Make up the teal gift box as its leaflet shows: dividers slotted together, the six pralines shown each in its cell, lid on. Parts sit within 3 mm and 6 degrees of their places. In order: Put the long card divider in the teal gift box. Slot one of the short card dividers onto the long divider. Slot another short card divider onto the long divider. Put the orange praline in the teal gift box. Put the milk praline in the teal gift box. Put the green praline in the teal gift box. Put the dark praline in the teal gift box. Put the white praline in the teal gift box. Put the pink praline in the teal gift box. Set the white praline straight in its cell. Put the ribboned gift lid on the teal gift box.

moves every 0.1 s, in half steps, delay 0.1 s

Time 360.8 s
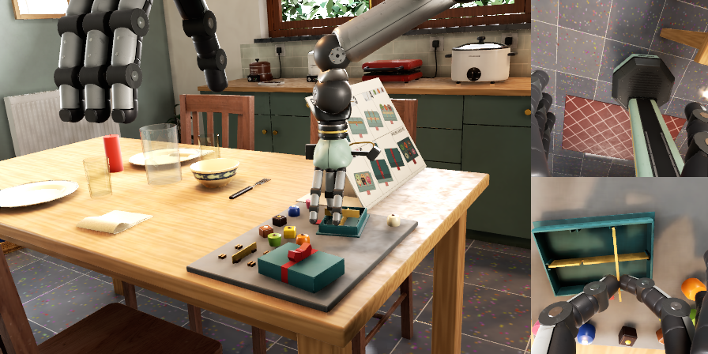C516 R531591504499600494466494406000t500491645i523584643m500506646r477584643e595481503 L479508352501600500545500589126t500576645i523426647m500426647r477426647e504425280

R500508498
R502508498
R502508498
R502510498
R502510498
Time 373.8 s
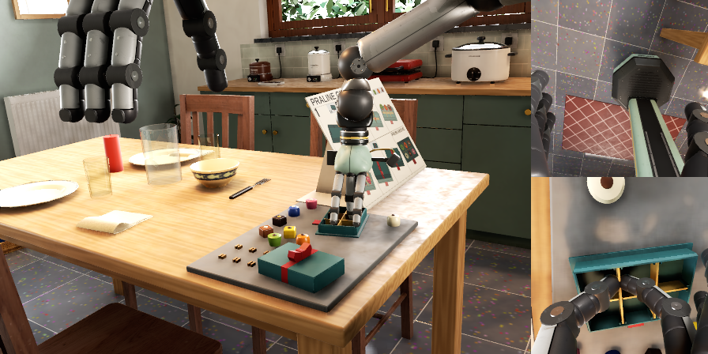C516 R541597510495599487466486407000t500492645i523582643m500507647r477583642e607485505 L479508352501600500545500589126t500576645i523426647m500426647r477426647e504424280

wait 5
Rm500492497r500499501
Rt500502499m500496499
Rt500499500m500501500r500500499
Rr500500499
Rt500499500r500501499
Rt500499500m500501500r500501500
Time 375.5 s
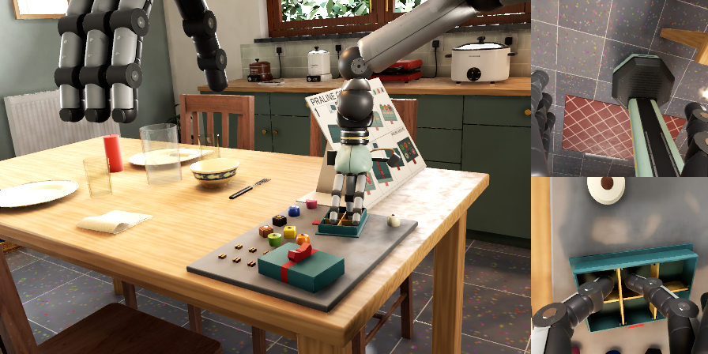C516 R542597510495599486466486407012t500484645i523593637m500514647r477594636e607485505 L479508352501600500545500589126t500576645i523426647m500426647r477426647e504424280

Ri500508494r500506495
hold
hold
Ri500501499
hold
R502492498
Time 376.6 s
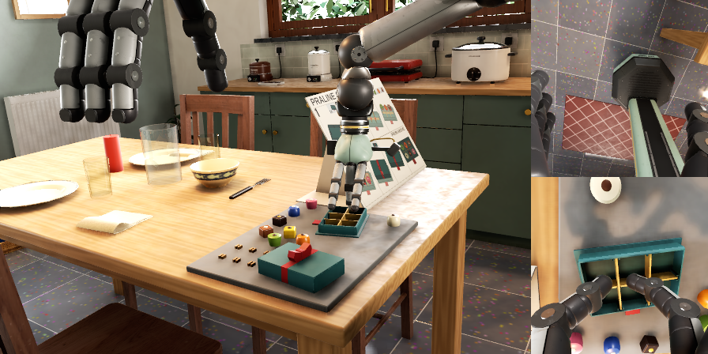C516 R542589510495599487466486407013t500484645i523602629m500514647r477602629e610483505 L479508352501600500545500589126t500576645i523426647m500426647r477426647e504424280

R500476498
R502488498
hold
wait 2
Rt500495502m500505501
Rt500479506m500521505
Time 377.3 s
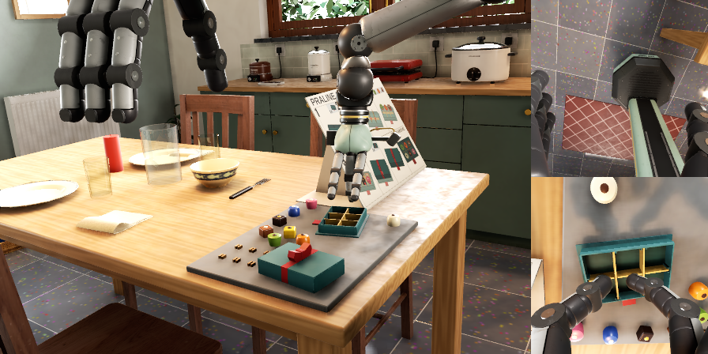C516 R542586510495599486466486407013t500484645i523602629m500514647r477602629e610482505 L479508352501600500545500589126t500576645i523426647m500426647r477426647e504424280

Rt500460505m500542504
Rt500451500m500551499
Rt500457495m500542495
hold
Rt500484495
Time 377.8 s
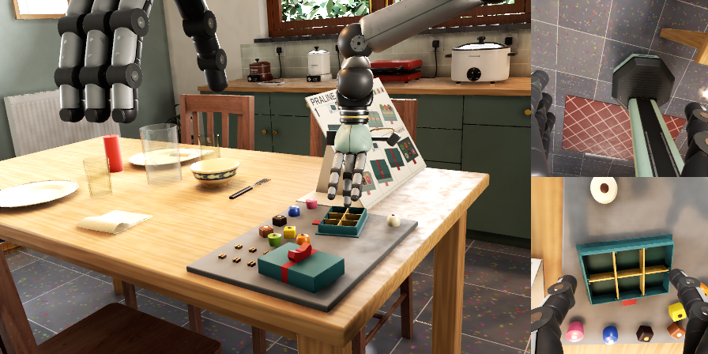C516 R542586510495599486466486407115t500435649i523602629m500568649r477602629e610482505 L479508352501600500545500589126t500576645i523426647m500426647r477426647e504424280

hold
hold
R493498491502508498500t500499499m500500499
R482498482504520498500t500503500m500496500
R464498465504536498500t500507500m500492500
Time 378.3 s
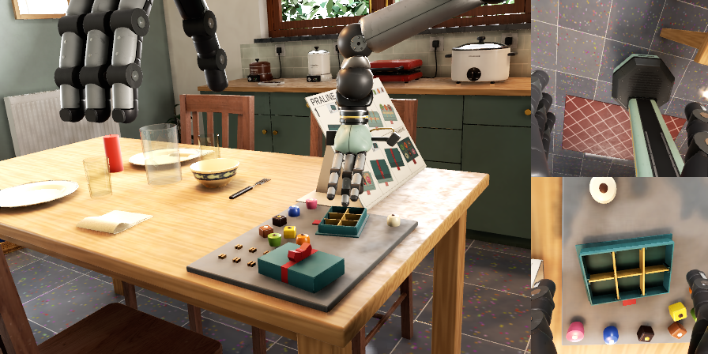C516 R540586509495599487462487409126t500426645i523602629m500573647r477602629e609482505 L479508352501600500545500589126t500576645i523426647m500426647r477426647e504424280

R451498453506550495500t500509500m500490500
R438500440507564493500t500511500m500489500e435498496
R429502435507572493500t500509499m500490499
R424508429507578493500t500508500m500489500
R429514435505576491500t500506500m500489500
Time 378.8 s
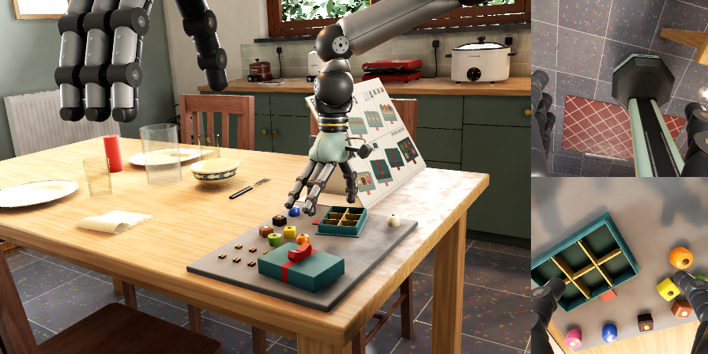C516 R524587495496600496419495442102t500439645i523602629m500558647r477602629e591483502 L479508352501600500545500589126t500576645i523426647m500426647r477426647e504424280

R444516447503564494500t500506500m500489500
R462516462504550496500t500507500m500488497
R477518476502530498500t500508499m500488492e454510485
R486516485t500508499m500489488
R495510492t500508499m500490487
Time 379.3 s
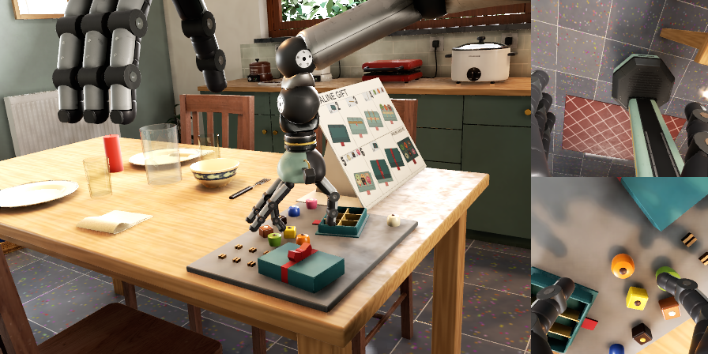C516 R512592485500600501401501484074t500448645i523602629m500540642r477602629e576487497 L479508351501600500545500589126t500576645i523426647m500426647r477426647e504425280

Rt500509496m500491491
Rt500509493m500496495
Rt500510490m500497498
Rt500510487
Rt500510490
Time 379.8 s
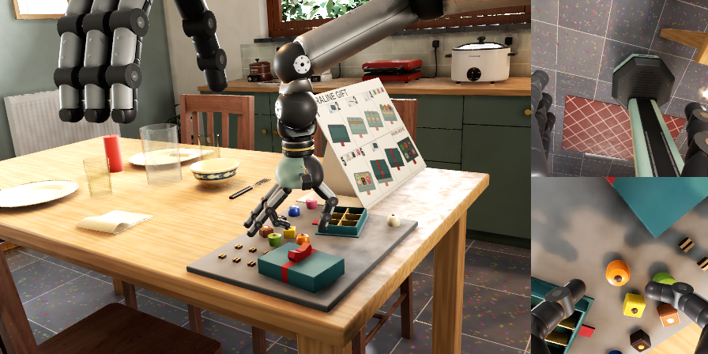C516 R512593484500600501401500484051t500461638i523602629m500530631r477602629e576487497 L479508352501600500545500589126t500576645i523426647m500426647r477426647e504425280

Rt500504499i500499501m500496499r500499501
Rt500495504i500501500m500499500r500500499
R502498500t500498500
Rt500502497r500501499
Rt500502497
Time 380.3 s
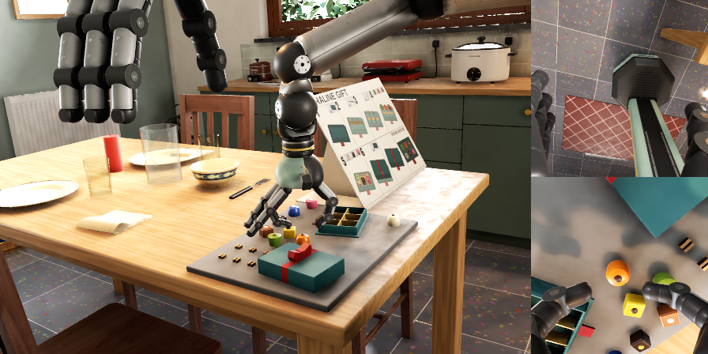C516 R512593484500600501401500483045t500465632i523603629m500528630r477601629e576487497 L479508352501600500545500589126t500576645i523426647m500426647r477426647e504425280

R502498500t500502499i500499501m500497499r500500501
Rt500500499i500501499m500501500r500500501
Rt500499500m500501500
R502504500t500501499i500499500m500498500r500498502
R500514500498500500500i500501499m500497500r500500499
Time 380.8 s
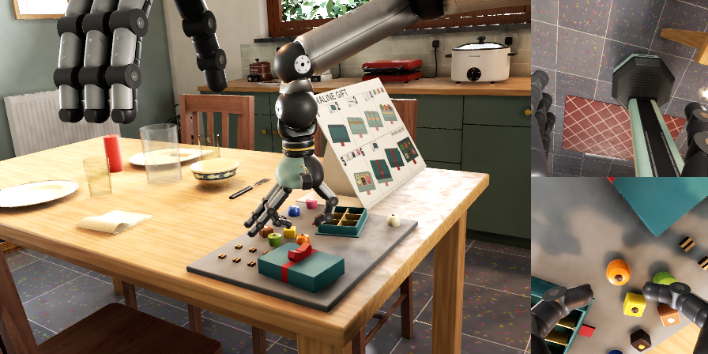C516 R512593484500600501401500484043t500467630i523601631m500528630r477601630e576488497 L479508352501600500545500589126t500576645i523426647m500426647r477426647e504425280

R500522498t500505499m500495500
R502524498t500508499
R502520500t500502499i500502498m500496499r500502498
R502514500t500501500i500503498m500499501r500504497
R502508498t500503500
